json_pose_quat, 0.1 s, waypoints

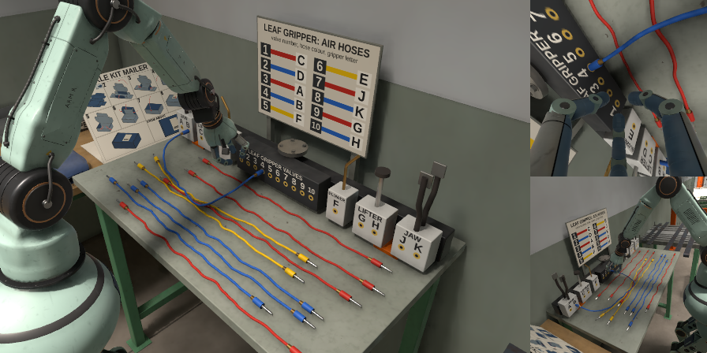R 540 67 108, 46 1 -89, -44 87 -22, 30, tips 0 -23 146, 20 12 147, -20 12 147. Base. Camera -171 -789 752, 59 60 -54, 71 -70 0
{"arm": {"position": [0.540, 0.067, 0.108], "rotation": [0.231, -0.245, 0.940, -0.055], "gripper": 0.030, "thumb": [0.000, -0.023, 0.146], "index": [0.020, 0.012, 0.147], "middle": [-0.020, 0.012, 0.147]}, "base": [0.000, 0.000, 0.000]}

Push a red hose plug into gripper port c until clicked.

{"arm": {"position": [0.543, 0.125, 0.103], "rotation": [0.184, -0.471, 0.858, -0.090], "gripper": 0.031, "index": [0.021, 0.012, 0.147]}}
